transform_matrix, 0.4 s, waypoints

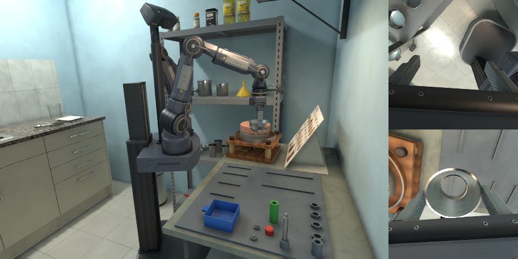R 457 -204 258, 0 0 -100, -17 -99 0, 91. L 97 413 211, 0 0 -100, 30 -95 0, 110. Base. Camera 180 -1244 503, -2 97 -25, 100 1 -5
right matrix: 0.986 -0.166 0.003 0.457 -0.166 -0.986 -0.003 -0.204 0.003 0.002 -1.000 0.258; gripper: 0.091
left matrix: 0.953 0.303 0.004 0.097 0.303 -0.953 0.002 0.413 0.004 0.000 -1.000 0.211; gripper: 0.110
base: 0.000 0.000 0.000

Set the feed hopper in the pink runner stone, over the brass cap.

right matrix: 0.998 -0.058 -0.004 0.486 -0.058 -0.998 -0.001 -0.044 -0.003 0.002 -1.000 0.306; gripper: 0.081
left matrix: 0.953 0.303 0.004 0.097 0.303 -0.953 0.002 0.414 0.005 -0.001 -1.000 0.211
